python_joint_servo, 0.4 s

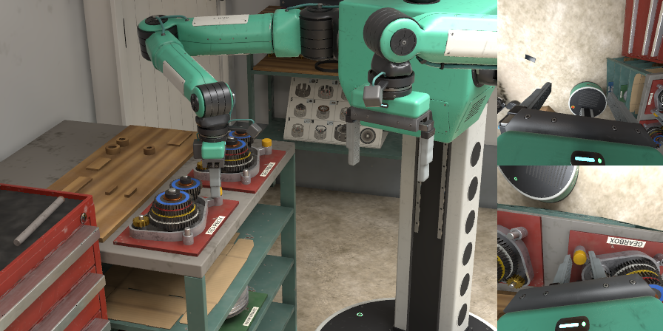R joints 86 64 -96 125 -98 83 117, 460 -289 48, 0 -1 -100, 82 57 0, 34. L joints 115 35 -101 76 -71 98 -139, 675 236 307, 0 0 -100, 0 -100 0, 110. Torso joints 601. Base. Camera 1765 771 836, -74 -55 -40, -58 81 -3
right.servo_j([1.506, 1.117, -1.682, 2.184, -1.703, 1.450, 2.038])
right.gripper.move(0.034)
left.servo_j([2.005, 0.603, -1.769, 1.325, -1.240, 1.708, -2.431])
left.gripper.move(0.110)
torso.move(0.601)
base.move(0.000, 0.000, 0.000)

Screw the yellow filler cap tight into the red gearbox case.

right.servo_j([1.541, 1.118, -1.716, 2.186, -1.693, 1.439, 1.197])
left.servo_j([2.007, 0.602, -1.768, 1.322, -1.239, 1.712, -2.432])
torso.move(0.598)
